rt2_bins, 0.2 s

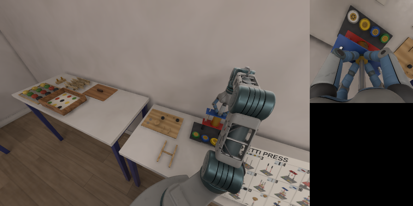R 336 -487 227, 0 0 -100, 89 46 0, 24, tips 0 -21 158, 22 0 157, 0 23 157, -22 0 157. Base. Camera 18 128 760, 70 -32 -64, -41 -91 0

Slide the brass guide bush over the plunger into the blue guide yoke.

0 128 128 127 128 128 128 213 128 121 130 138 128 132 127 139 132 118 128 132 128 128 128
